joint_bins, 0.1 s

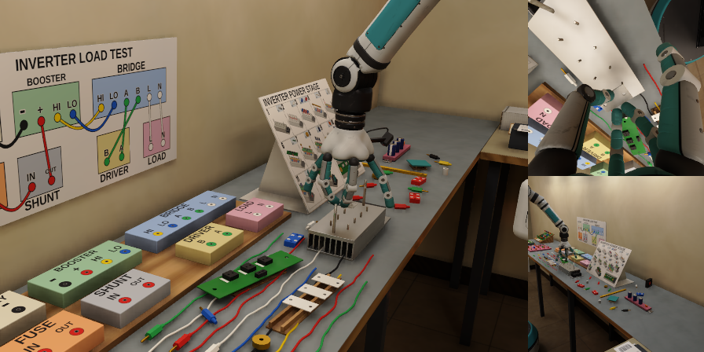R joints -1 39 103 0 38 -109, 592 10 112, -1 0 -100, -33 95 1, 19, tips 0 -18 146, 89 -29 145, 9 15 146, -9 15 145, -89 -29 145. Torso joints 745. Base. Camera -124 954 523, 68 -67 -30, -69 -72 5

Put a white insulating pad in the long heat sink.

128 132 127 128 125 128 7 128 128 128 128 128 128 128 128 128 128 128 128 128 128 128 128 128 128 128
